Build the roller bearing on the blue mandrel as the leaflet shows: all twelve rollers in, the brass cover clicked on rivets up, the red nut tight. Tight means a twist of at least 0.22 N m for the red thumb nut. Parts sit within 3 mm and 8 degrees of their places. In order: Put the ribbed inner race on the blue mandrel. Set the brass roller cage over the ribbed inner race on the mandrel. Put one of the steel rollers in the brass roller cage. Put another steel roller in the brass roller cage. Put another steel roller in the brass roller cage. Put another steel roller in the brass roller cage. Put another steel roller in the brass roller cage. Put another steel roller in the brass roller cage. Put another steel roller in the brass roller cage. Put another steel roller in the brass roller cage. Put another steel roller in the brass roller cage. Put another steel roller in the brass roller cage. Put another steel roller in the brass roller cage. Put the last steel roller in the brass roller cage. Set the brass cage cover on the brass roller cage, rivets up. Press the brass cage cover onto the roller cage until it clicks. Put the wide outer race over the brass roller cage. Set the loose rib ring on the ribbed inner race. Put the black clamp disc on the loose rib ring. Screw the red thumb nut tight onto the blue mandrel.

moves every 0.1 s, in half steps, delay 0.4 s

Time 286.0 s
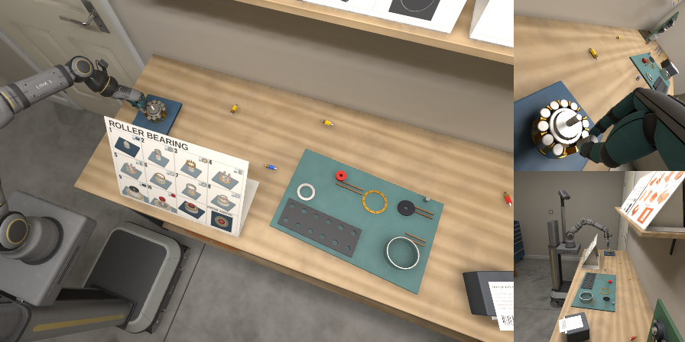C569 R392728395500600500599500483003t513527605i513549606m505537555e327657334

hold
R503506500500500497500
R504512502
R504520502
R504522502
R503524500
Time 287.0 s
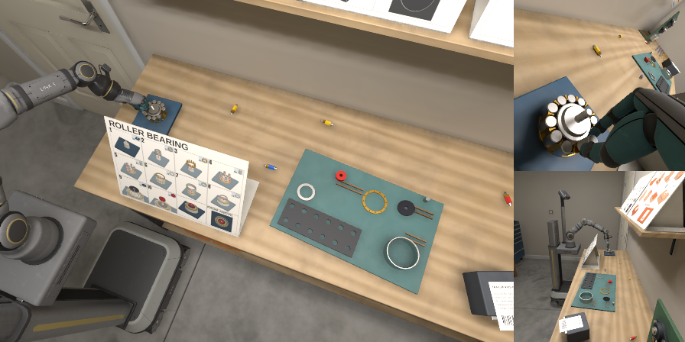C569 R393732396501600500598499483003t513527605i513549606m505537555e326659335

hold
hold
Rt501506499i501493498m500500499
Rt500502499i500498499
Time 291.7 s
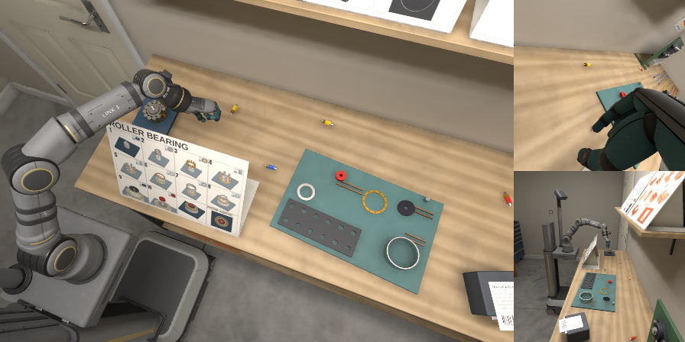C569 R463702365500600500600500501014t512521604i513558605m505537562e385651305

B500420500
B500420500
B500420500
B500422500
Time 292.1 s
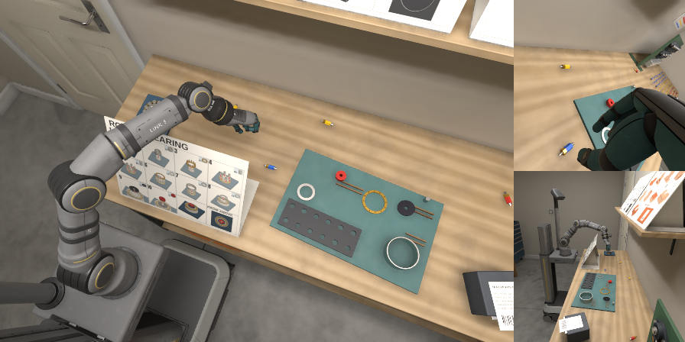C569 R492702355500600500600500500014t512521604i513558605m505537562e414651295

B500424500
B499426500
B499429500
B500432500
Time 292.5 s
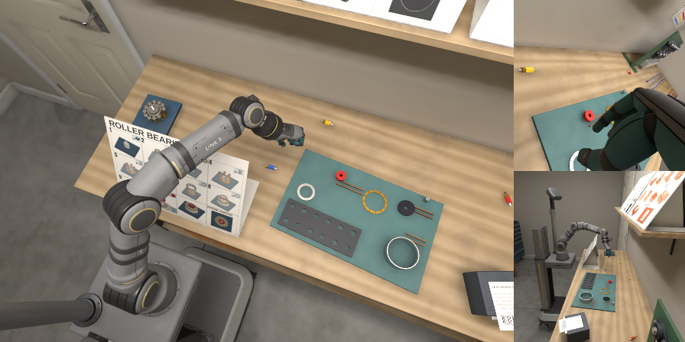C569 R522702344500600500600500500014t512521604i513558605m505537562e444651284

B500437500
B500441500
B500447500
B500452500
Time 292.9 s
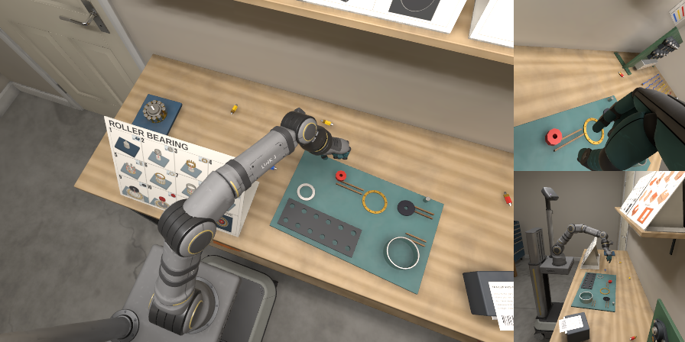C569 R550702333500600500600500500014t512521604i513558605m505537562e471651274

B500458500
B500464500
B500471500
B500478500
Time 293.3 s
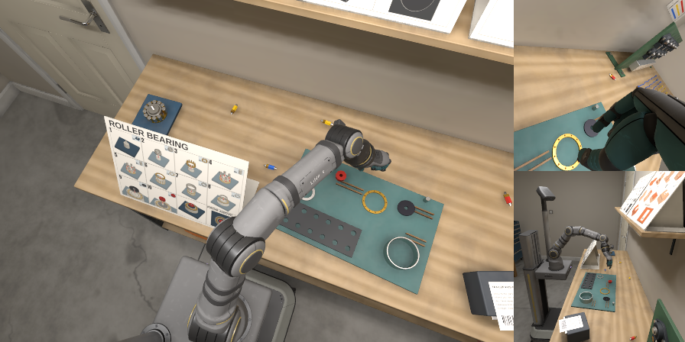C569 R571702325500600500600500500014t512521604i513558605m505537562e491651266

B500485500
B500492500
hold
hold
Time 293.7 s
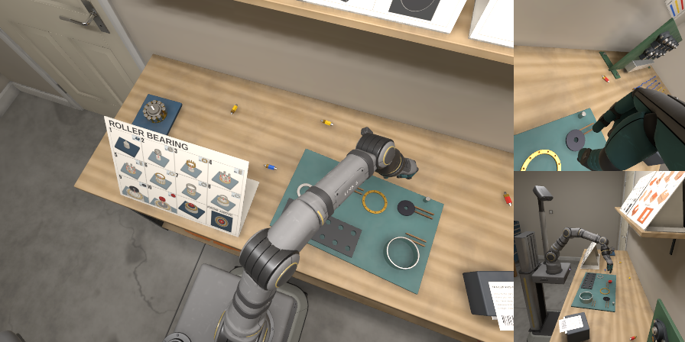C569 R585702320500600500600500500014t512521604i513558605m505537562e503651262

hold
hold
R504502499
R517514496
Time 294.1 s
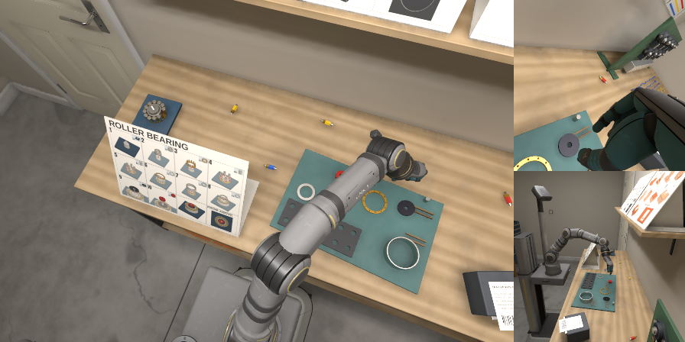C569 R587702320500600500600500500014t512521604i513558605m505537562e505651261

R536530494
R564552489
R588572487
R608590483
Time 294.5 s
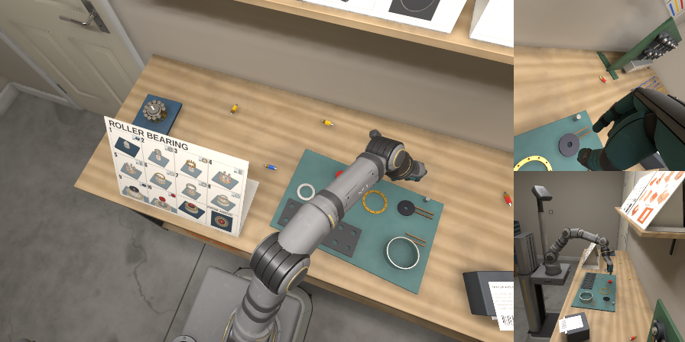C569 R587703320500600500600500500014t512521604i513558605m505537562e505651262

R621602480
R618602480
R610596479
R588582484
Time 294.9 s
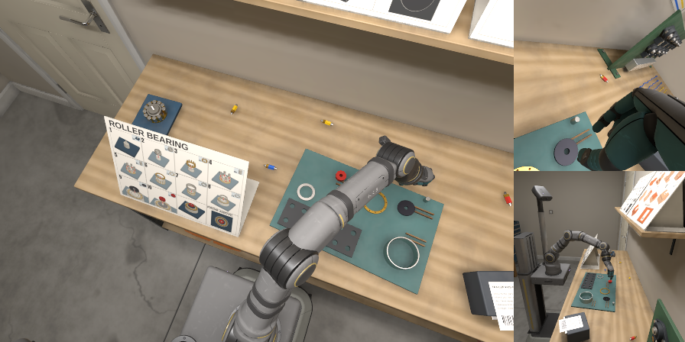C569 R598712318500600500600500500014t512521604i513558605m505537562e512656265

R565566488
R539544494
hold
R507510499
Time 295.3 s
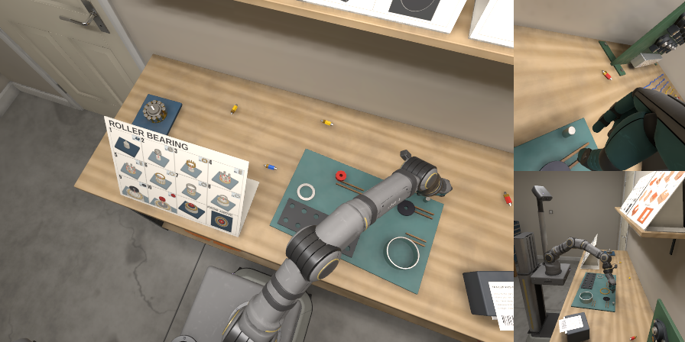C569 R614726315499600499600501500014t512521604i513558605m505537562e525668268

hold
hold
hold
R502518509
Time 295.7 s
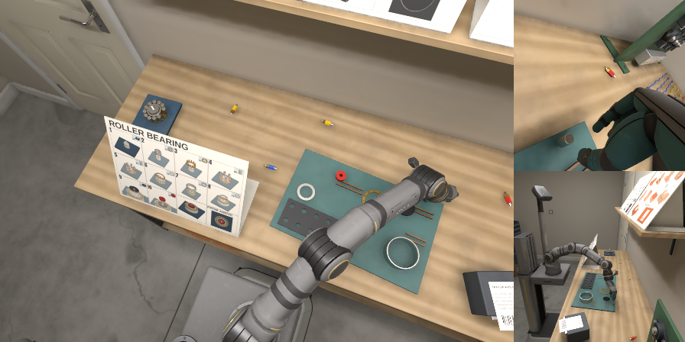C569 R619732314500600500600500500014t512521604i513558605m505537562e529674268

R506536516
R507554521
R506556516
R503542510
hold
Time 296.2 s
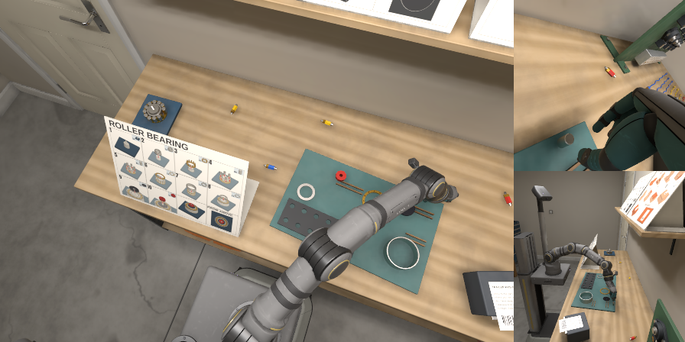C569 R619733314500600500600500500014t512521604i513558605m505537562e529675268

hold
hold
hold
R500500500t500502500i500498500
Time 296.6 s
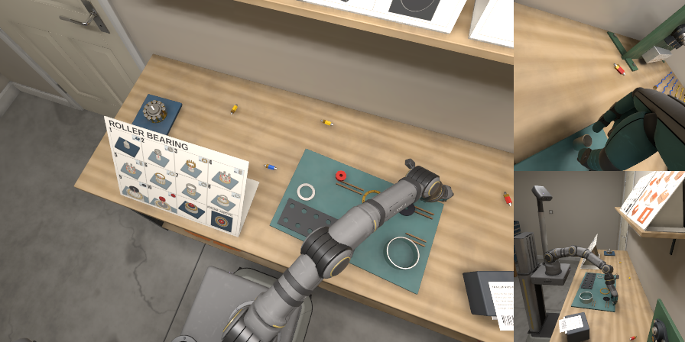C569 R620740317500600500600500500014t512521604i513558605m505537562e531680270

Rt500504500i500496500
hold
Rt500504500i500496500
Ri500496500
Rt500503500i500496500
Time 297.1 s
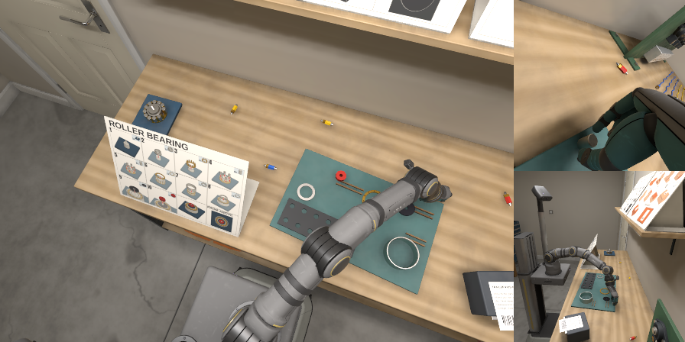C569 R620741317500600500600500500012t512522604i513556605m505537562e531680270

Rt500503500i500496500
Rt500503500i500496500
Rt501500500i500499500
Rt501504499i501495498m500500499
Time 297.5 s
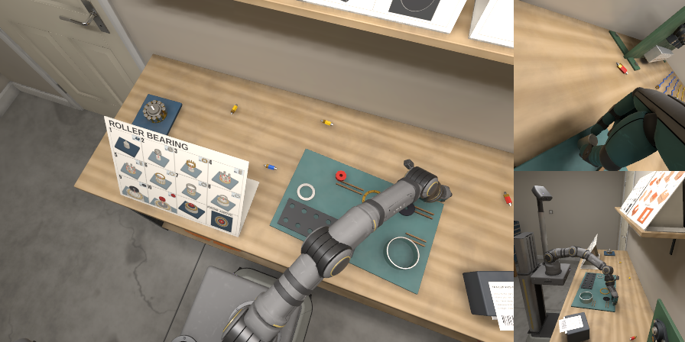C569 R620741317500600500600500500006t513526604i513552605m505537562e531680270

Rt501505499m500500497
Rt500507498i501494498
Rm500500497
Rm500500497
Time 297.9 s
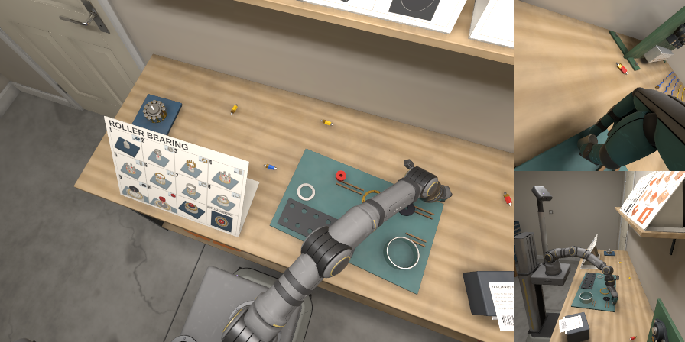C569 R620741317500600500600500500005t513526604i513550605m505537562e531680270

hold
Ri501493498m500500497
hold
R500496500m500500498
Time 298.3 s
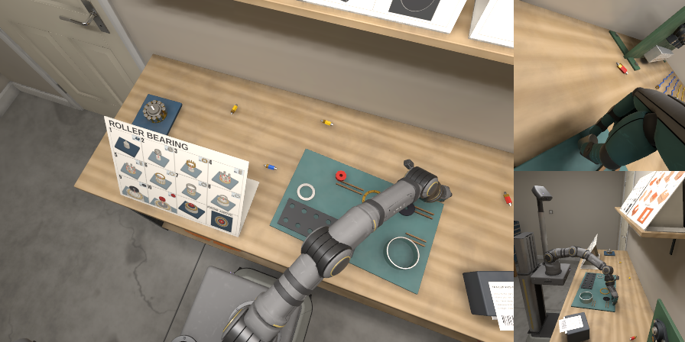C569 R620741317500600500600500500004t513528604i513550605m506537558e531680270

R500476500
R500448500
R498406501
R491374502
R466356512
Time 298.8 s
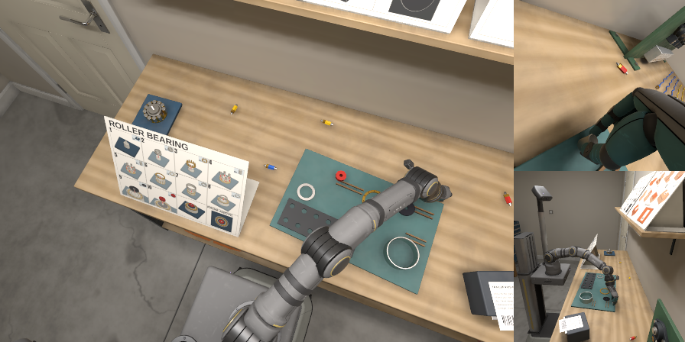C569 R620741317500600500600500500004t513527604i513549605m506537555e531680270

R434356523
R394376541
R364402552500498500500
R345422560
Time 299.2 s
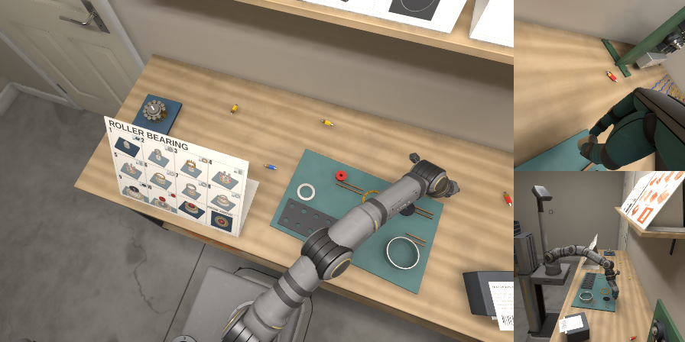C569 R618723318500600500600500500004t513527604i513549605m506537555e530676268

R338434561
R344440559
R356446554
R381456544
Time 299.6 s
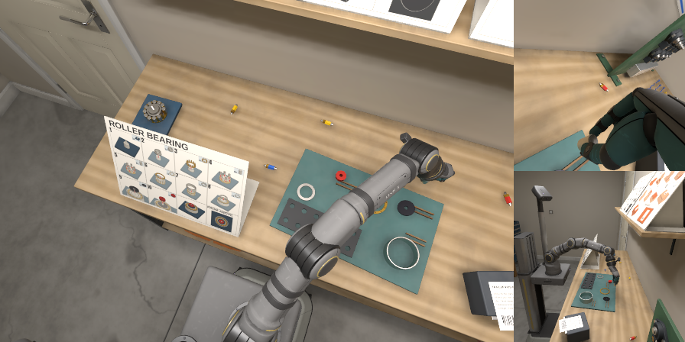C569 R602709325501600500600499501004t513527604i513549605m506537555e518663269

R407466535
R443480521
hold
R488496505
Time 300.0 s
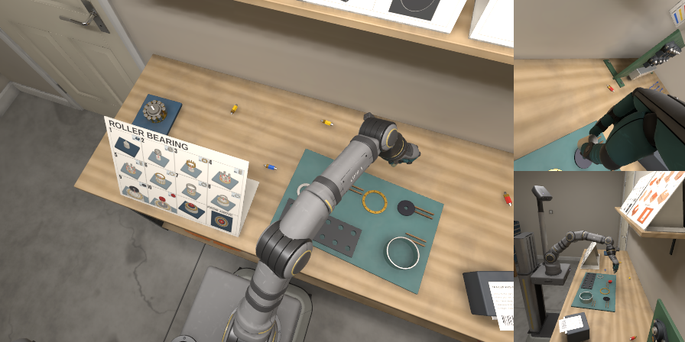C569 R580700333501600500600499501004t513527604i513549605m506537555e505656268

hold
hold
hold
hold
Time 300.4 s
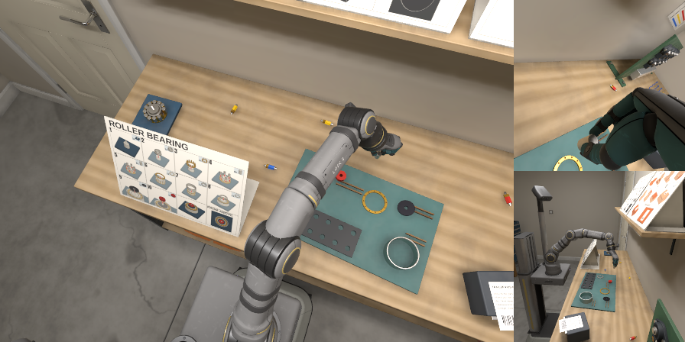C569 R573698336500600500600500501004t513527604i513549605m506537555e502655268

B500503500
B500509500
B500516500
B500523500
B500530500
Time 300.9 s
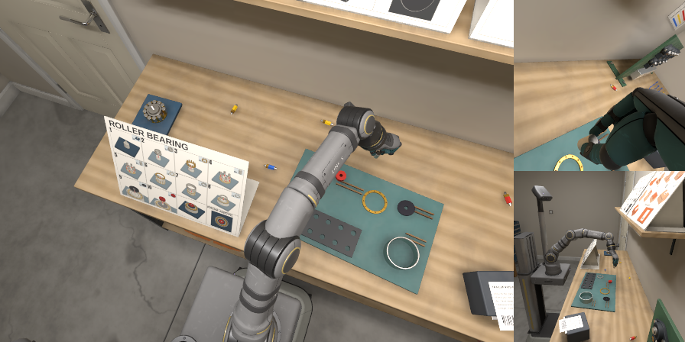C569 R573698336500600500600500501004t513527604i513549605m506537555e502655268

Rt502507498i501494498m500500499 B499537499
B499543499
B499549499
B500554500
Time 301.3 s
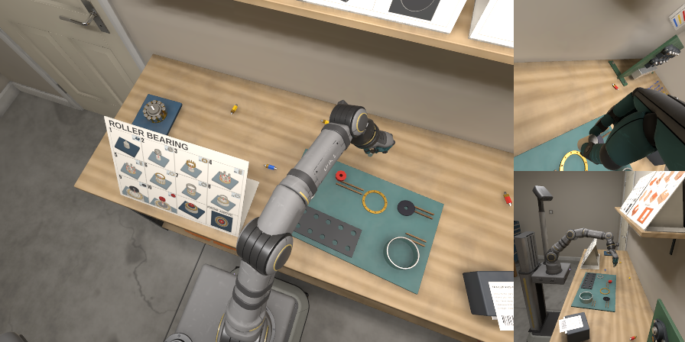C569 R566698338500600500600500501004t513527604i513549605m506537555e494655271

B500559500
B500564500
B499568499
Rt500506498 B499572499
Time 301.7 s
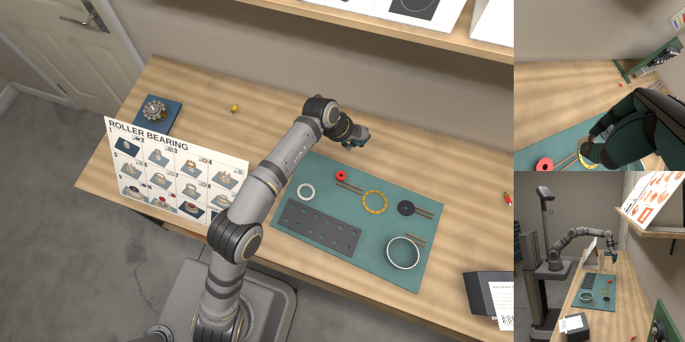C569 R547698345500600500600500501003t514527604i513549605m506537554e476655277

B499575499
B499577499
B499578499
B499579499
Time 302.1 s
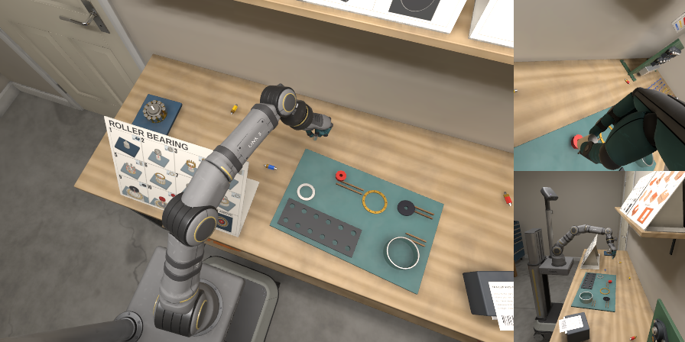C569 R526698353500600500600500501003t514527604i513549605m506537554e451655286

B500580500
B500580500
B499579499
B499577499
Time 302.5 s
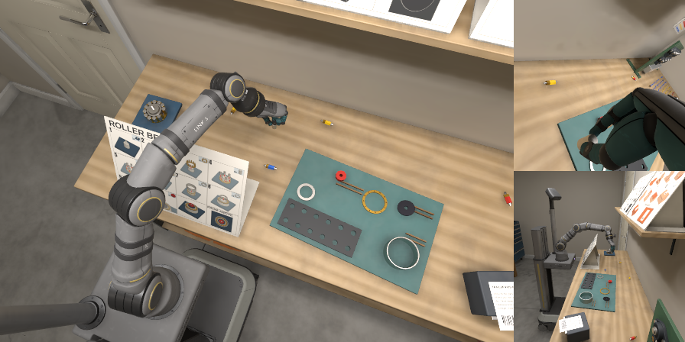C569 R497698363500600500600500501004t513527604i513549605m506537554e422655297

B499575499
B499573499
B499570499
B499565500
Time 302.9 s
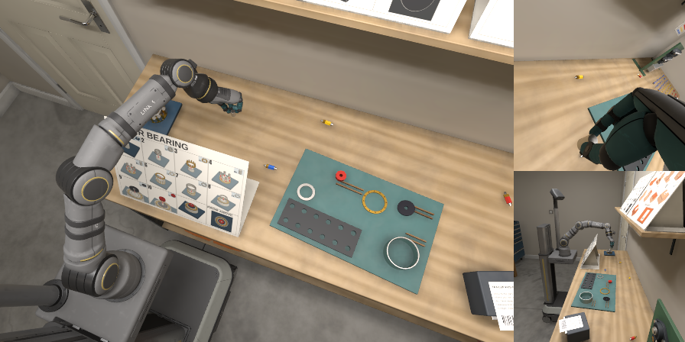C569 R467698374500600500600500501004t513527604i513549605m506537554e393655308

B500561500
B500556499
B500551499
B499544500
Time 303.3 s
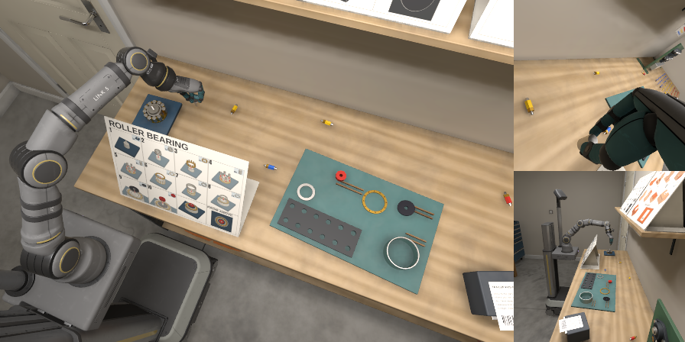C569 R440697383500600500600500500004t513527604i513549605m506537554e366655317

B499538500
B500532500
B500526500
B500519500
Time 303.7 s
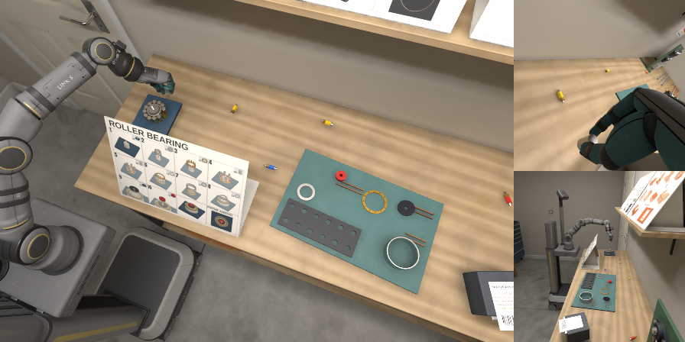C569 R420698391500600500600500500004t513527604i513549605m506537554e347655324

B500512499
hold
hold
hold
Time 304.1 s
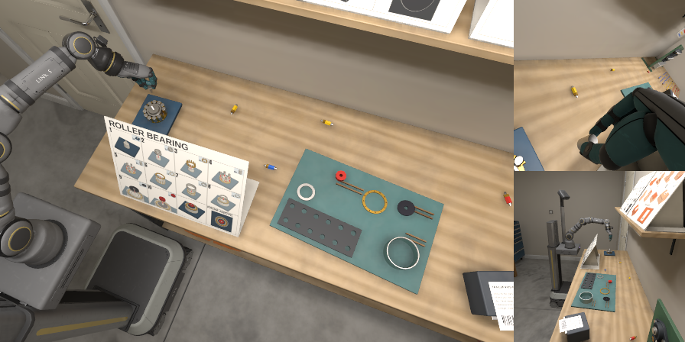C569 R409698395500600500600500500004t513527604i513549605m506537554e337655328

hold
hold
R500518500
R500538500
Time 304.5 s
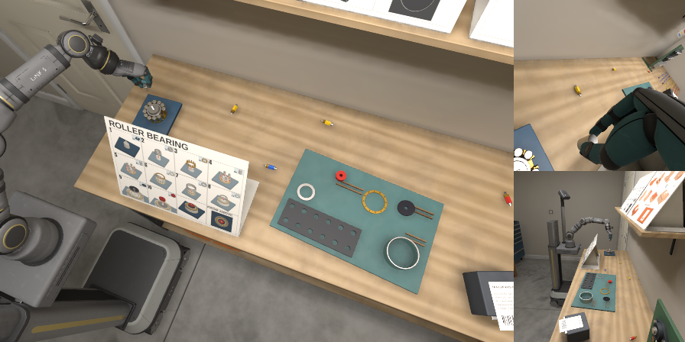C569 R407698395500600500600500500004t513527604i513549605m506537554e335655329

R500558503t499507498
R498568504
R498574504
R498576501
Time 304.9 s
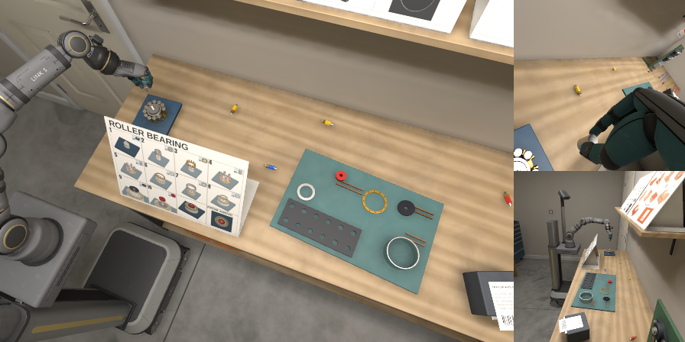C569 R407699395500600500600500500004t513527604i513549605m506537554e335655329

R498576501
R498574501
R498574504
R498574504
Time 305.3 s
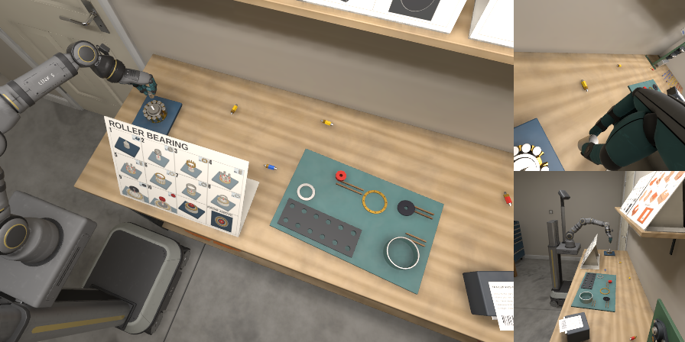C569 R407710396500600500600500500003t512528604i513549605m506537554e334656330

R500570503t502506499
R500564503
R500544500
hold
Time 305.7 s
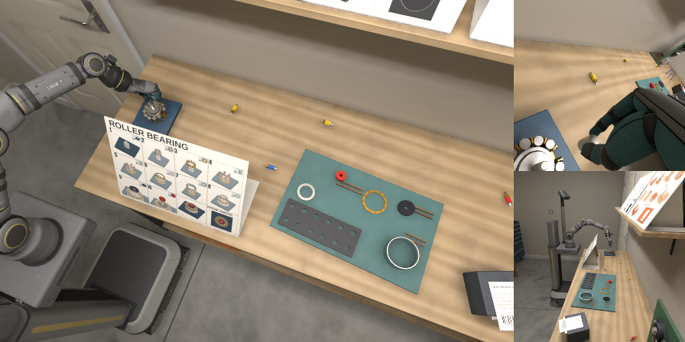C569 R407721397500600500600500500003t512528604i513549605m506537554e334658332

R500510500
hold
hold
hold
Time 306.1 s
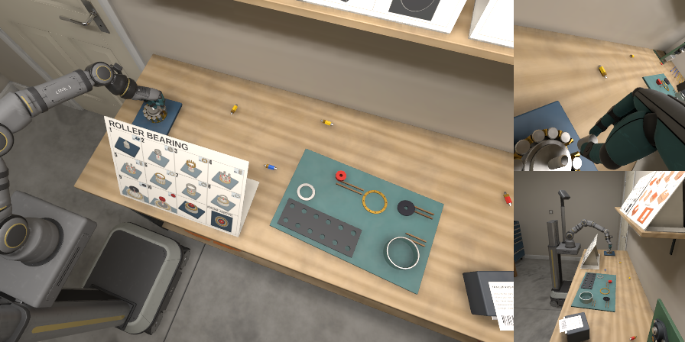C569 R406729397500600500600500500004t513527604i513549605m506537554e334660334

R500504500
R501510502499500498500
R501514502
R501518502
R500518500
